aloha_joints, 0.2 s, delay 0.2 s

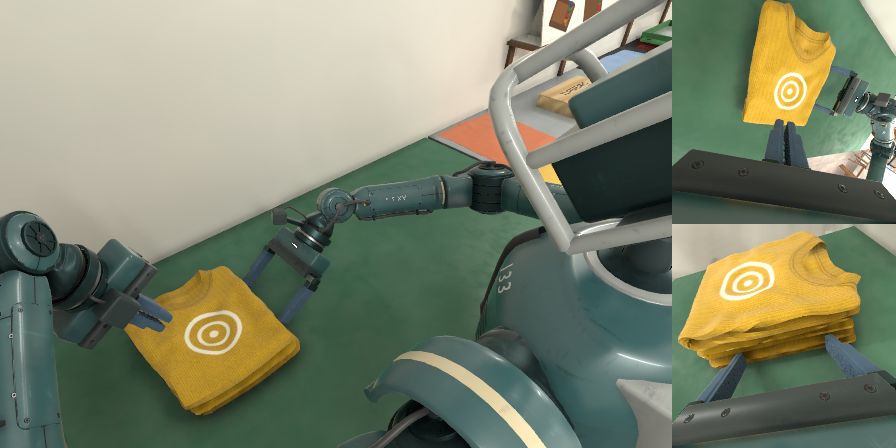R joints 71 13 -80 77 -79 47 -39, 495 145 28, 0 79 -61, 100 0 -1, 109. L joints 63 70 -34 97 109 -104 -141, 425 341 183, 7 -47 -88, 11 -87 48, 4. Torso joints 258. Base. Camera -24 410 638, 61 -50 -62, -65 -76 -1
[1.094, 1.214, -0.594, 1.698, 1.904, -1.822, -2.465, 0.04, 1.238, 0.219, -1.396, 1.342, -1.379, 0.813, -0.686, 1.00, 0.258, 0.000, 0.000, 0.000]

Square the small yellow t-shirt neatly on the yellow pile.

[1.094, 1.214, -0.594, 1.696, 1.904, -1.823, -2.466, 0.06, 1.237, 0.206, -1.400, 1.329, -1.382, 0.810, -0.686, 1.00, 0.258, 0.000, 0.000, 0.000]
